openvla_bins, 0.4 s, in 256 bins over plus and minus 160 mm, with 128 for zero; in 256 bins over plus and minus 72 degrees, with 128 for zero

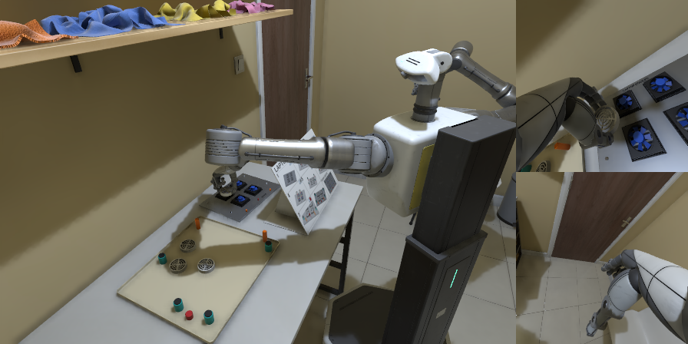R 802 -368 1503, 5 87 49, -46 -42 78, 104, tips 9 -10 133, 25 112 135, 7 113 135, -11 113 131. L -137 76 1366, 5 87 48, 90 17 -39, 52, tips 13 -16 134, 26 -85 135, 7 -85 136, -11 -47 60. Base. Camera 819, -5 -87 -49

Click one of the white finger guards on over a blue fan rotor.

128 128 128 128 128 128 255 128 128 128 128 128 128 128 128 128 128 128 128 146 95 191 129 151 141 93 128 128 129 128 128 128 128 128 128 128 128 128 128 128 128
